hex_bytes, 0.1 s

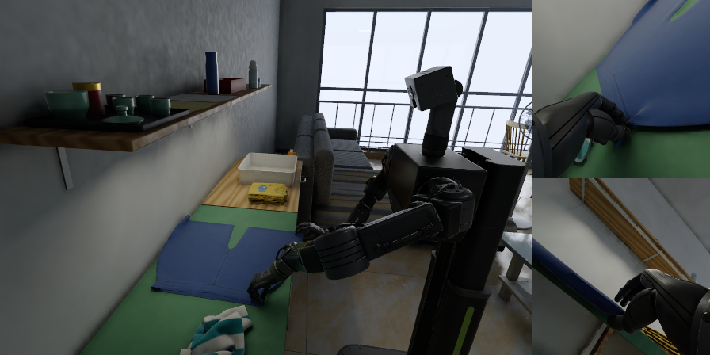R 163 715 1176, -89 43 14, -42 -90 7, 22, tips 13 20 105, 17 54 105, 4 55 105, -10 55 102, -23 57 92. L 3 705 778, 0 100 0, 99 0 -15, 8, tips 13 -36 105, 18 -54 106, 3 -60 105, -11 -39 103, -24 -40 92. Base. Camera 1500, 1 35 94, 100 -2 0

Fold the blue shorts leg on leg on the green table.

7FE80B7EF800800800D6A8018118008007ED8008007EC8008007EC8008007E1800800800800800800800FFF81B7427678008727C08008337E78008008008007E6800800800800
